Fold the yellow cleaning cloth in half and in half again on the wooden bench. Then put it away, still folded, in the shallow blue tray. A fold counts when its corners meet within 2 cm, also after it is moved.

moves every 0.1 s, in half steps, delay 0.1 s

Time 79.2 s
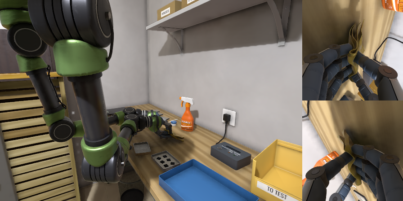C513 R522596465566567534431572492000t500492646i512507646m488506648e464569359 L519596478573568499567427514000t500505646i512491646m488493648e395569427

R467532490496500511500 L467532490496500513500
R470530489498500512500 L471530491498500512500
R476526490498500512500 L475526492499500510500
R483518493 L483518495
L490508497499500504500
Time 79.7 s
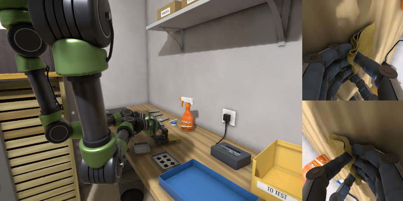C513 R516602463560573533425566491000t500492646i512507646m488506648e464569357 L513603476568574498573433515000t500505646i512491646m488493648e392570425

hold
hold
hold
R499496498t500509496 L499496498t500481490i500513494m500516492
R497494497t500502497i500501499m500498497 L496494499t500491494i500506497m500507495
R495492496t500487499i500514500m500513499 L494492498t500511499i500491500m500490499
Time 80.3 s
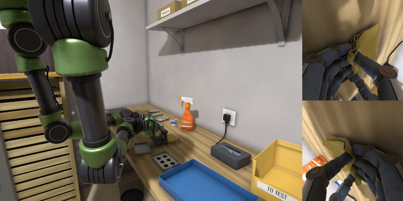C513 R515603463560573533425565490000t500492646i512507646m488506648e463569357 L513603476567574497574434516000t500505646i512491646m488493648e392570425

R495490496t500478500i500522501m500519499 L492490500t500523499i500481500m500479499
R490484493497500503500t500478501i500520501m500523500 L488484498501500504500t500527501i500479501m500477500
R484476491496500507500t500487500i500513500 L482476499500500508500t500518500i500486500m500485500
R477472487495500511500i500510500m500508500 L475472499501500511500t500507500i500491501
R475468486495500511500 L473468500500500513500i500497500
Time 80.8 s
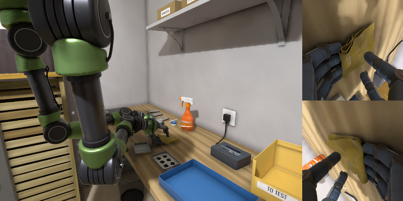C513 R514601462559575532424564490040t500470646i512526647m488527647e463569356 L511601476566575497575435515041t500530646i512472646m488472647e391570424

R477466487494500513500i500501500 L472466502500500515500
R481466488492500512500 L475464505500500515500
R491464495491498516500 L486460519499502518500
R504464501487498521500 L498454535499504525500
R520464510483498528500 L508448555496504532500
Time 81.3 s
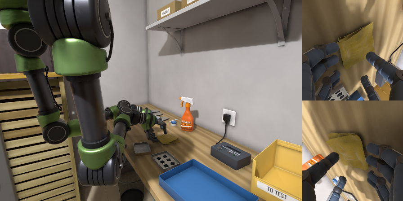C513 R510595460552581528419557487044t500469645i512531647m488530647e463569356 L506594477558581497581443515044t500531645i512470646m488470647e391570424

R531466516479496533500 L514448571495504538500
R533470521476496537500 L518456579493504542500
R535474521476494537500 L518464583493506544500
R535482521478494539500 L518474583492506546500
R536486519478494539500 L517480582492506546500
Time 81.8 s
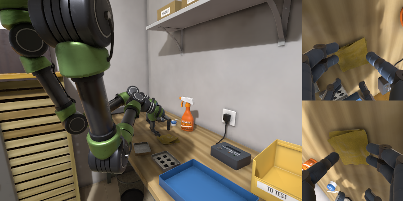C513 R514589463531594517409534478044t500469645i512530647m488530647e467567368 L508586491535593492593466514044t500531645i512470646m488470647e408564439

R534492519478496537500 L518488579493506542500
R533494516481496534500 L516492572494504540500
R525496514485496529500 L513496559496504532500
R520496510489496522500 L509496545497502524500
R511496504492498512500 L505496525500502515500
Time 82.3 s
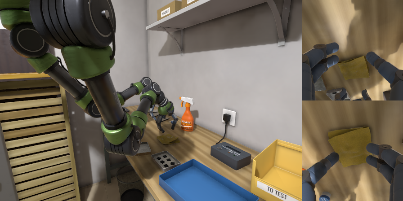C513 R521588467506600503404506472044t500469645i512530647m488530647e475561382 L511584506506599487599495511044t500531645i512470646m488470647e427550457

hold
R501498498
hold
hold
hold
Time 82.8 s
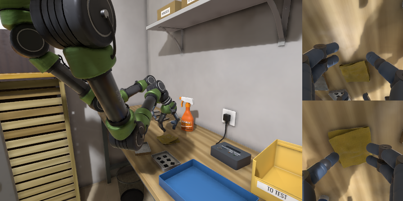C513 R522587467500600500404500471044t500469645i512530647m488530647e478559385 L512584510500599486599502510044t500531645i512470646m488470647e430546460

R491512508504494495500
R480528517506488487500
R468546528509482478500
R462554534513480472500
R468554530511482476500
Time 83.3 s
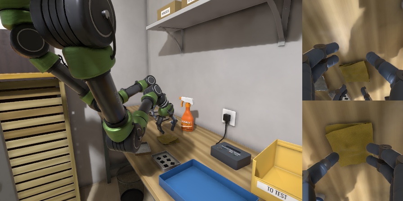C513 R520592471508600503407508465044t500469645i512530647m488530647e475560383 L512584510500599486599502510044t500531645i512470646m488470647e430546460

R476546522508486481500
R486536512505492489500
R493528504
R496518501
hold
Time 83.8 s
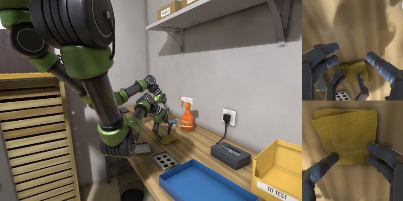C513 R516601475518598508411520459044t500469645i512530647m488530647e471562380 L512584510500599486599502510044t500531645i512470646m488470647e430546460

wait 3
R501500498
R501502498
hold
R499502498
hold
